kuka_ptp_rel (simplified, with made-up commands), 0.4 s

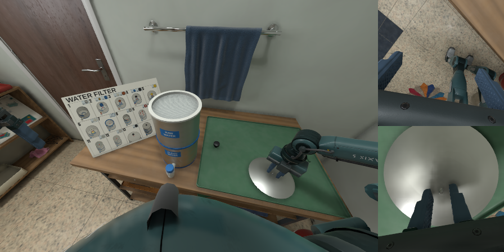R joints 80 88 -112 119 -108 63 86, 303 -402 45, 1 0 -100, -77 -64 0, 26. L joints 100 84 -80 116 -81 107 -137, 351 398 304, 1 0 -100, 18 -98 0, 110. Torso joints 432. Base. Head -8 45. Camera 110 -11 563, 70 -10 -70, -14 -99 0

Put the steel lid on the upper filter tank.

R: PTP_REL {A1 -0.50, A2 -0.63, A3 -0.28, A4 -0.45, A5 -0.69, A6 -0.29, A7 0.52}
R: GRIP(0.0)
